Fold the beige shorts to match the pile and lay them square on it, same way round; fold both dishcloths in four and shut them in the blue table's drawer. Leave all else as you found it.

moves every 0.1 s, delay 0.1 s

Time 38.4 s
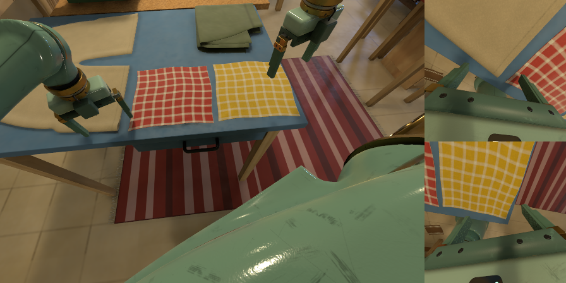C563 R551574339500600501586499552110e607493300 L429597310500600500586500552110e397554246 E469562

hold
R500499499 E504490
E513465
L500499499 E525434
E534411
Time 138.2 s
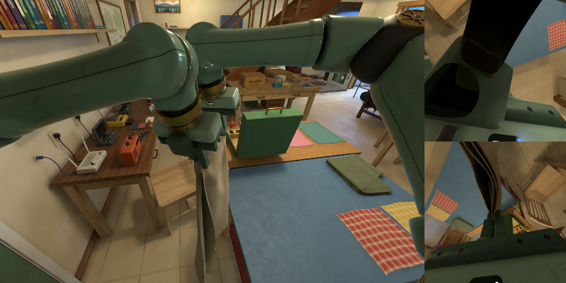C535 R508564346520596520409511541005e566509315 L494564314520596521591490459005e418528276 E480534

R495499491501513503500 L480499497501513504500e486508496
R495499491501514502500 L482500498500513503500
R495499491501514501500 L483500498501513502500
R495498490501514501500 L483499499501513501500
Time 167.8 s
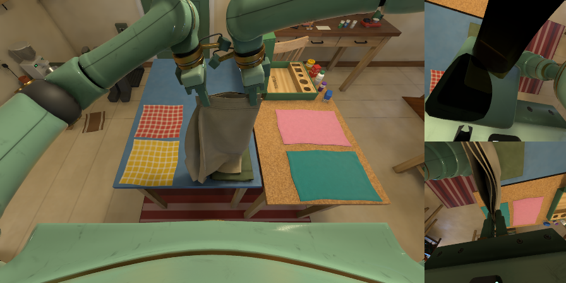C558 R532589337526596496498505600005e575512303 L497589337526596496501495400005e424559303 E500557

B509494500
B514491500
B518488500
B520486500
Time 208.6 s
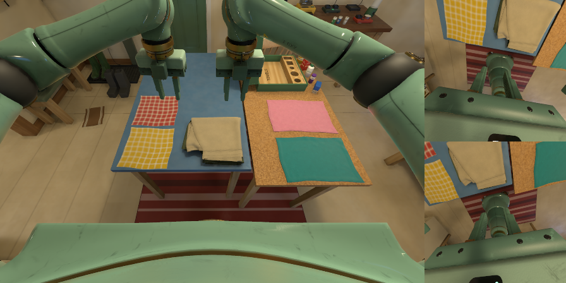C558 R518586339500600492600500497036e577549306 L470586341499600492600500497036e413545302 E500557

L500500500
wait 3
R500500499
R501500499 L500500499
hold
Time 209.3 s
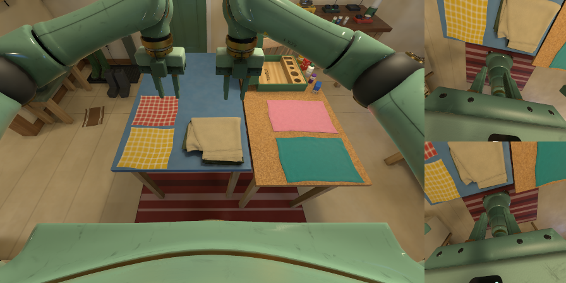C558 R518586339500600492600500498036e577549306 L470586341499600491600501497036e413545302 E500557

hold
R500501499
R500502499 L500503499
R500505499e502492501 L500506499e498498500
R500510500e504491502 L500509499e497497501
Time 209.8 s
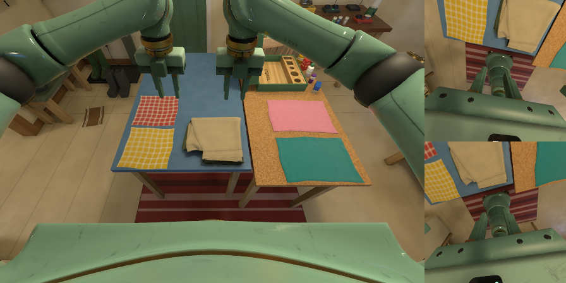C558 R518586339500600492600500498036e578548306 L470587341499600491600501497036e413545302 E500557

R500513500e504495503 L499513500e497499501
R500517500e503501503 L499517500e497504502
R500520500e503505503 L500520500499500499500e497508502
R500524499e503510503 L500524499e498511502
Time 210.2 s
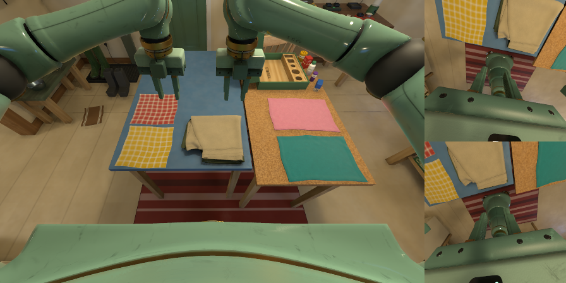C558 R518586338500600492600500498036e579543306 L469586340499600492600501497036e412541302 E500557

R501527500e502511502 L500527500500500500500e498513503
R501526500e502511503 L500526500e499513502
R500521500e501510503 L500521499e498511502
R500517499e501510503 L500517499e498510502
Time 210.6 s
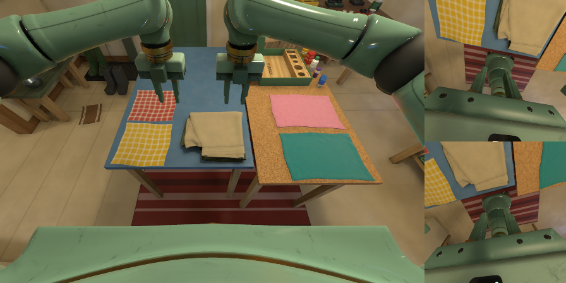C558 R518589336500600492600500498036e581541306 L470589338500600491600500497036e411540301 E500557

R500517499499501500500e501510503 L500517500e499510503
R500520499e501511503 L500520500e499512503
R500519500500500500500e501510503 L500519500e498511503
R500517500e502510503 L500518499e498511503
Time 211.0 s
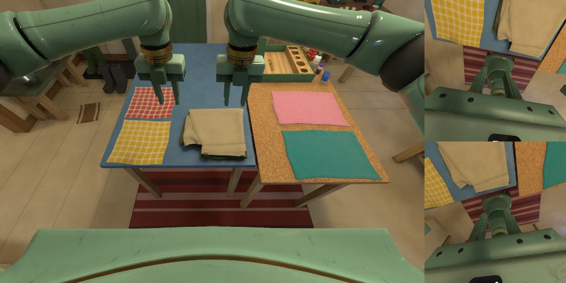C558 R518589335500600491600500497036e581539305 L470589337500600491600500497036e410538301 E500557

R500518499e502512504 L500518499e498512503
R500521499e502513504 L500520500e498514504
R500523500e502515504 L500523500e498516504
R500522500e502514504 L500522500e498515504
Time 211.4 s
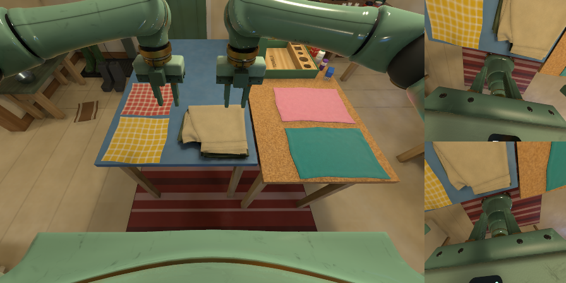C558 R518588332500600491600500497036e582537304 L470588334500600491600500497036e409537300 E500557

R501522500e502513504 L500522499e498514504
R501521499e502513504 L500521499e498514504
R500520500e501513504 L500520500e498513504
R500518500e501511504 L500518499e498512504
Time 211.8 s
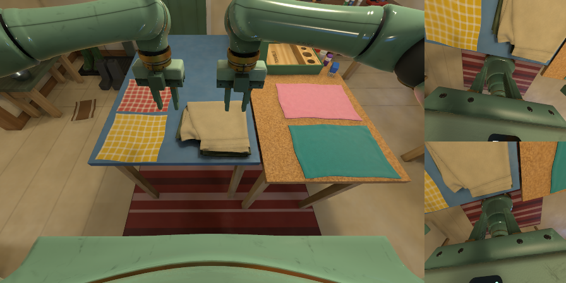C558 R518588329500600491600500497036e583536303 L470588331500600491600500497036e408535299 E500557

R500518499e501511505 L500518499499500500500e498512504
R500520499e501513505 L500520499e498513505
R500522500e501514505 L500522500e498515505
R500520500e501512505 L500520500e497513504
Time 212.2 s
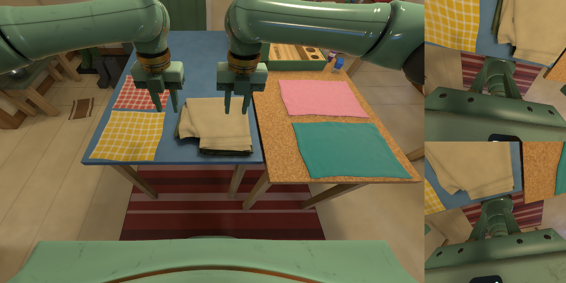C558 R518588326500600491600500497036e584534302 L470588328500600490600500497036e407534297 E500557

R500519499e502512505 L500519499e497513504
R500520499e502512505 L500520499e497513505
R500521500e502513506 L500521500e497514505
R500522500e502514506 L500522500e497515505
